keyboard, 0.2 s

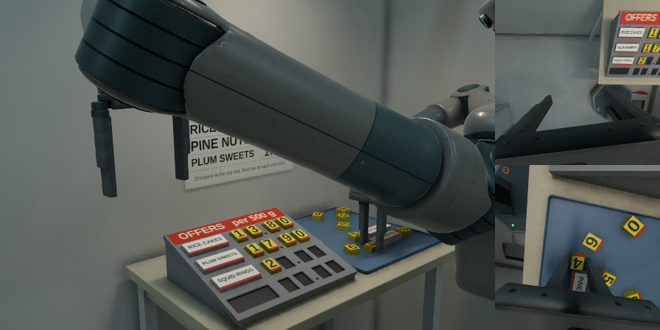R 336 484 1246, 0 100 0, -65 0 76, 40. L -162 174 740, 0 100 0, 68 0 73, 128. Base. Camera 510, 0 20 98, 100 2 0

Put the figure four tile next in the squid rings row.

-
